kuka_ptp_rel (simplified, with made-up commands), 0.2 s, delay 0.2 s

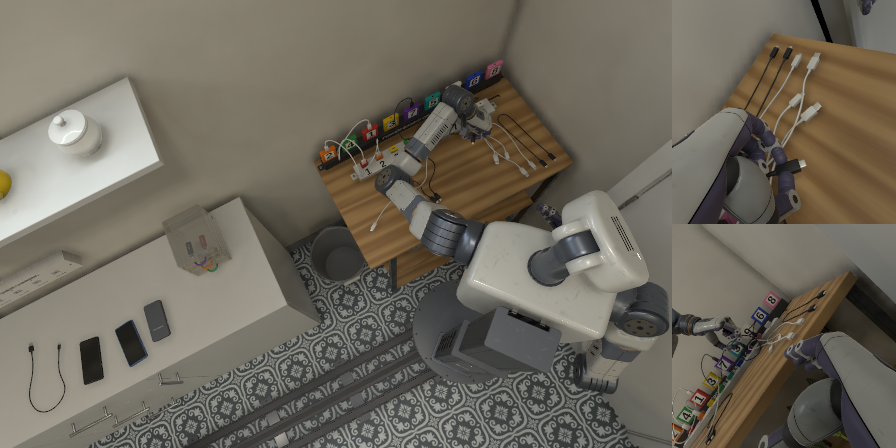R joints -25 12 -10 104 112 -45 -20, 346 -30 841, -3 100 2, 100 3 1, 96, tips 15 -12 123, 21 106 124, 4 106 125, -13 107 122, -28 104 102. L joints 32 38 -20 93 68 -91 -41, 536 264 897, -9 10 -99, -41 90 13, 2, tips 18 -34 106, 19 -58 108, 7 -44 64, -10 -42 57, -22 -41 52. Torso joints 722. Base. Camera -270 212 2256, 23 25 -94, 42 -90 -13

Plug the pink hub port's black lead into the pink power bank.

L: PTP_REL {A1 3.84, A2 -2.50, A3 -3.69, A4 -1.98, A5 -11.18, A6 5.23, A7 2.18}
L: GRIP(0.2)
L: SET_thumb({thumb_x 0.0, thumb_y -2.1, thumb_z -1.1})
L: SET_index({index_x 0.0, index_y 2.0, index_z -1.0})
L: SET_middle({middle_x 0.0, middle_y 0.1, middle_z -1.0})
